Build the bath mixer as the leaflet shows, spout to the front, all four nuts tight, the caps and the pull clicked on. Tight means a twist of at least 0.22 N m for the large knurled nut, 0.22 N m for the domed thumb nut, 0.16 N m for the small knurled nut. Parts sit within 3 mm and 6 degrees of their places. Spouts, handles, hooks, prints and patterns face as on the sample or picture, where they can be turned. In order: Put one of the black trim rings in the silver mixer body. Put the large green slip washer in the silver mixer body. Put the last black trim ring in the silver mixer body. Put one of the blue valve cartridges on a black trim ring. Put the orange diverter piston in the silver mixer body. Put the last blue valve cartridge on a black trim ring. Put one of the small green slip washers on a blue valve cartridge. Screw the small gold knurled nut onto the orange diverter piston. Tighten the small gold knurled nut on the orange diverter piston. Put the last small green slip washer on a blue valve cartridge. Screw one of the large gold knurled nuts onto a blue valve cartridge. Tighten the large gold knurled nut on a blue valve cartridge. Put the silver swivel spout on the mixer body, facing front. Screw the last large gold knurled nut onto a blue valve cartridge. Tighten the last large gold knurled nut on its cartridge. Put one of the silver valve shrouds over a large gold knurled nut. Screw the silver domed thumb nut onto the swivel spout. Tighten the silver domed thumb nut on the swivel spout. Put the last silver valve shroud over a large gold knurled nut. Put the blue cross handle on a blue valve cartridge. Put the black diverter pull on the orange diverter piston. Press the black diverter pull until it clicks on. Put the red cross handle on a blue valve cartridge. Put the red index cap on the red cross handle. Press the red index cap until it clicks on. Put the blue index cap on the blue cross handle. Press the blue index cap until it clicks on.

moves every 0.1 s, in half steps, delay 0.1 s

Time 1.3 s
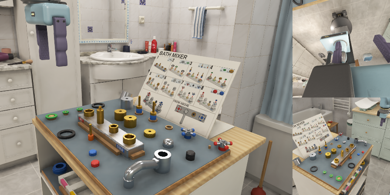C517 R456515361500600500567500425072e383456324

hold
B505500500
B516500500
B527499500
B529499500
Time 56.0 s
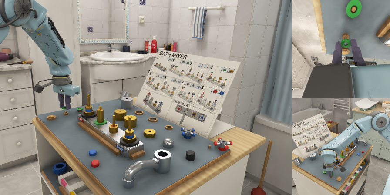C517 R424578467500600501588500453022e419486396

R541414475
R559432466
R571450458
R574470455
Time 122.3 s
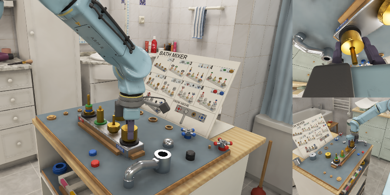C517 R496573394500600500484500599046e447476347

R486502502500570500500
R482502503500590500500
R481502508500600500500
R483502511500604500500
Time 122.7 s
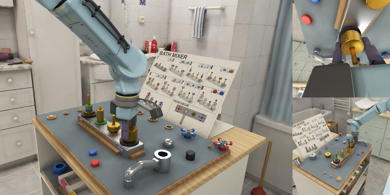C517 R492573395500600500549500587046e442474352

R486502515499606498500
R489502518499608498500
R492502521500610500500
R496502522500610500500
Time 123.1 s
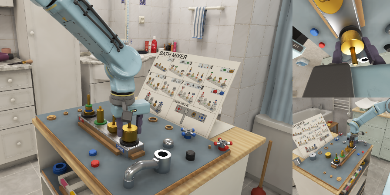C517 R489573398500600500594500534046e438473357

R502502522500612500500
R506500521498608501500
R510500520498610501500e485510546
R513500517500612500500
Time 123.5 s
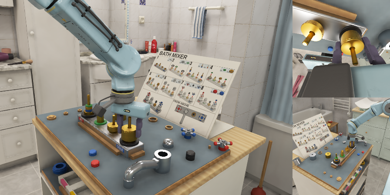C517 R490573403500600500588500453046e435474365

R519500513500612500500
R520500511500612500500
R523500506500608500500
R521500502500608500500
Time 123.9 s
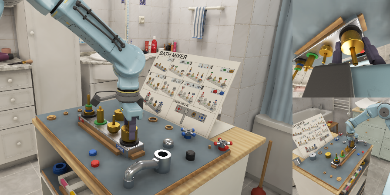C517 R493573406500600500523500403046e432476374

R522500496500610500500
R521500492500612500500
R519500488500610500500
R516500485500610500500
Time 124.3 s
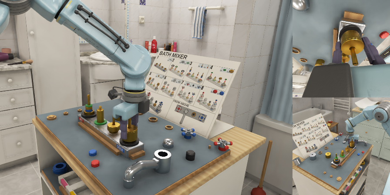C517 R498573405501600500443500418046e431480381

R511500482500608500500
R508500479500610500500e486520536
R504500478500610500500e484522538
R499500477500610500500
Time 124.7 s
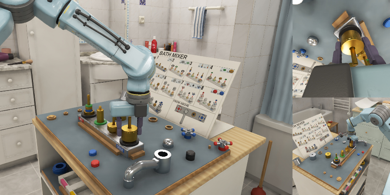C517 R500573401501600500401501487046e429484388

R494500479500608500500
R490500480501612502500
R487500483501610502500
R483500486501608502500
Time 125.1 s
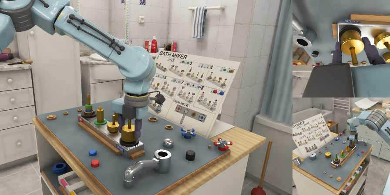C517 R499573396501600500431501572046e423490398

R482500489501606502500
R481500493500600500500
R482500497500584500500
R487502500501562502500
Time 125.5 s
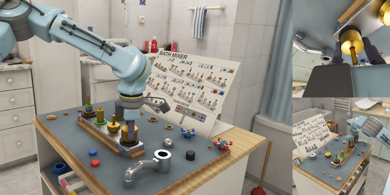C517 R496573394501600500488500599047e419495405

R492502500501536502500
hold
hold
R498502501500506500511
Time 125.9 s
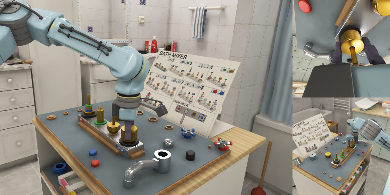C517 R494573394500600499508501600046e417499408

hold
hold
hold
hold
hold
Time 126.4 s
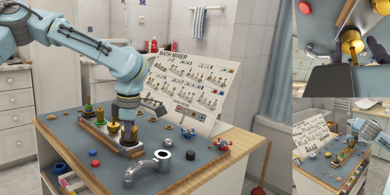C517 R494574394500600499511501599057e416499408

R500488500
R501474498
R501468498500498500500
R501470498500494500500
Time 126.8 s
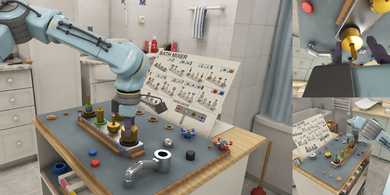C517 R494570394500600499511501599057e416498408

R503478497500482500500
R505488496500468500500
R507496496500456500500
R509498495500446500500
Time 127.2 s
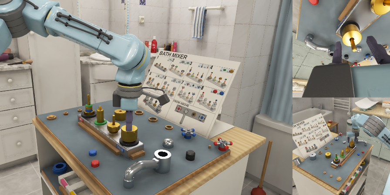C517 R495566393500600499488501599057e417492403

R513498494500434500500
R513500494500428500500
R515502494500424500500
R514502492500424500500
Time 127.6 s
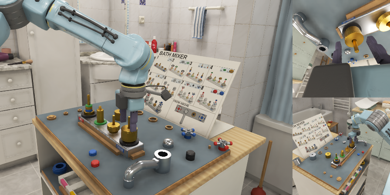C517 R498566392501600500445501583057e420488397

R513502494500426500500
R513502494500426500500
R515504494500424500500
R515504494500424500500
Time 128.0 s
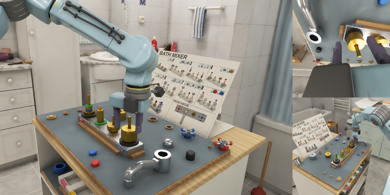C517 R501567390501600500408501540057e425483389

R513502494500424500500
R512502492500424500500
R512502492500424500500
R513504494500426500500
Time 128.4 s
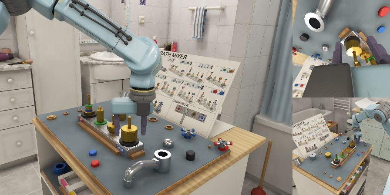C517 R503567389501600500401501483057e430480382

R513504494500426500500
R513504494500424500500
R513502494500424500500
R514502492500424500500
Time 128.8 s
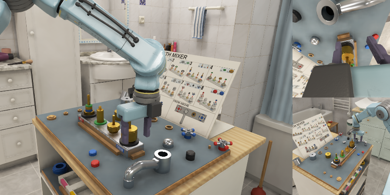C517 R506568388500600500427500432057e434479376

R514504492500426500500
R513504494500426500500
R513502494500424500500
R513502494500424500500
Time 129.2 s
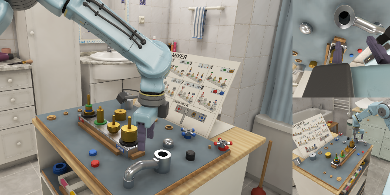C517 R510569386500600500483500402057e440478368

R513504494500426500500
R513506494500426500500
R510506493500432500500
R509504495500444500500
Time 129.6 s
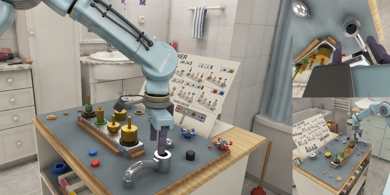C517 R512570385500600500531500405057e443479364

R508504498500454500500
R507508496499462498500
R505508496501474498500
R502508499500484500500
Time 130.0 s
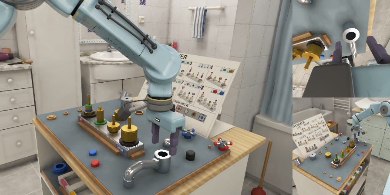C517 R514571384500600500560500420057e446479361

hold
R502502499
hold
hold
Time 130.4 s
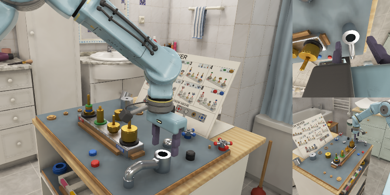C517 R514572384500600500564500423057e447480361

hold
R500504500500498500500
R499510498
R499520498
R500528500
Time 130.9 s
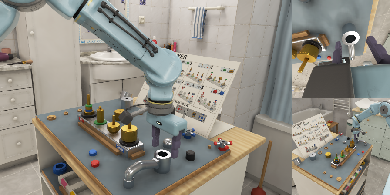C517 R514573383500600500565500424057e447480361

R500534500
R500536500
R500528500502498499500
R501518498500498500460
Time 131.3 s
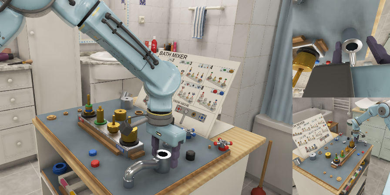C517 R514581383500600500565500424057e450482362

R501508498500500500460
R500502500500500500460
R500500500500500500460
R500500500500500500490
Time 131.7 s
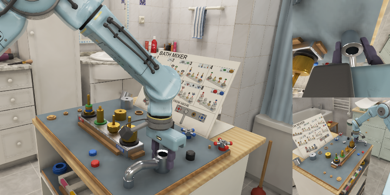C517 R514582383500600500565500424044e451483362

R500500500500500500490
R500500500500500500490
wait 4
R500486500
R501468502
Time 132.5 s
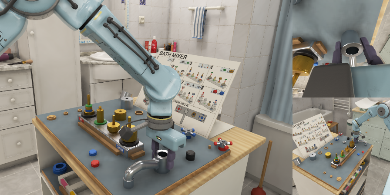C517 R514582383500600500565500424043e451483362

R497440503
R492418509
R482406516
R474408526
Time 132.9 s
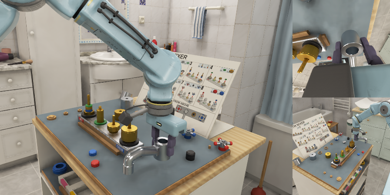C517 R514571384500600500565500424043e446479360

R460420541
R448438555
R438460564
R433480570
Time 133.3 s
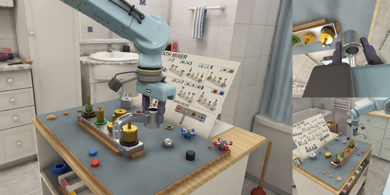C517 R505554393500600500565500424043e436472360

R432494572e460492528
R428498574
R430498573498502501500
R430498573
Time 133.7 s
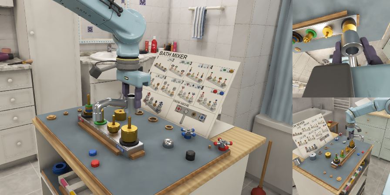C517 R490551409500600500565500424043e427470365

R432500572
R431500571
R438504564
R444508558
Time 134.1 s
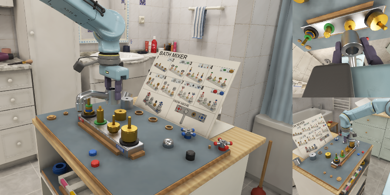C517 R475551425500600500564500423043e421470371

R457512546
R468516532
R482516518
R490512507
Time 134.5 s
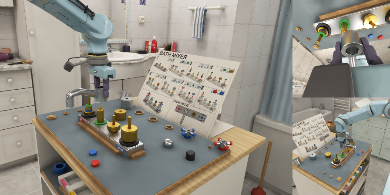C517 R465554435500600500564500423043e418472376

R496506501
hold
hold
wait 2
R500502500
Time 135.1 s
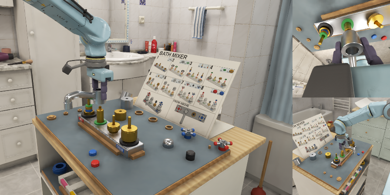C517 R464556436500600500565500424043e418472377

R500506500
R500512500
R500518500
R500528500
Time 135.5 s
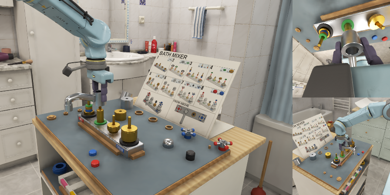C517 R464558436500600500564500424043e418472378

R499534498
R499540498
R500542500
R500544500
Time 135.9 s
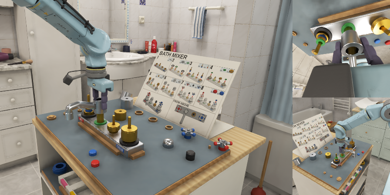C517 R464565436501600500565500424043e420474380

R500546500
R499542498
R499538498
R499532498
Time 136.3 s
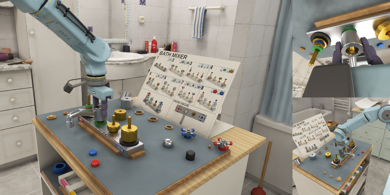C517 R464572436501600500565499424043e421476382

R500526500
R500520500
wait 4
R500512500
R500506500
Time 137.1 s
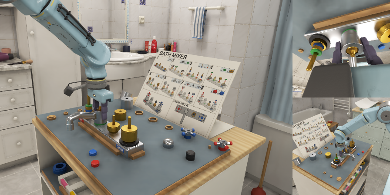C517 R464574436501600500564499424043e422477383

R500502500
R500502500501500502511
R500500500
R500500500501502502500
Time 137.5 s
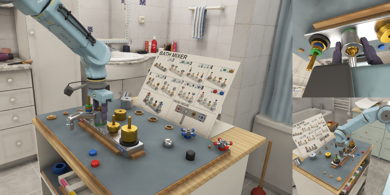C517 R464574436501600500564499424043e422477383

hold
hold
hold
hold
R498486501
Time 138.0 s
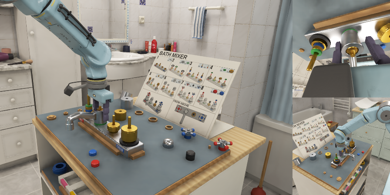C517 R464574436500600500564500423054e422477383

R498472501
R498464501
R501466502500498500500
R505478509500486500500
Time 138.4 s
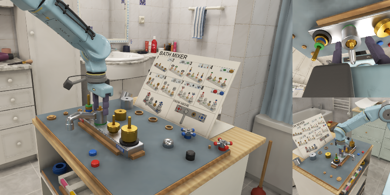C517 R464568437500600500564500423054e421475381

R509490516500472500505
R513502523500460500500
R517506528500452500500
R520512534500440500500
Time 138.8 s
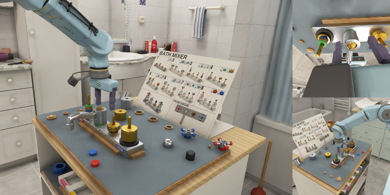C517 R466566441500600500580500440059e422476381

R522514539500430500500
R525518543500426500500
R525520543500426500500
R522520537502434499500
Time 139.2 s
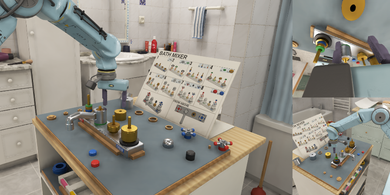C517 R471569449500600500599500489059e430483386

R519518530502444499500
R516516525500456500500
R513514521500464500500
R506512515500476500500
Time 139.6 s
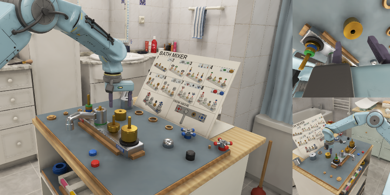C517 R475573456500600500596500528059e437491390

R504510507502486499500
hold
R500502500
R498500501500500500500
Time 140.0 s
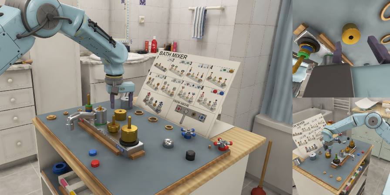C517 R476575457500600501593500537059e439493391

R500500500
hold
hold
R500506500
R500510500
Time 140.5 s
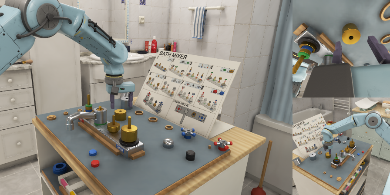C517 R476575457500600501593500537059e439493391

R500518500
R500524500
R500530500
R500530500
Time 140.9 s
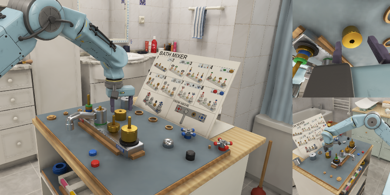C517 R476579457500600501593500537059e439494392

R502522501
R502514501500498500460
R502508501500498500460
R502504499500500500460
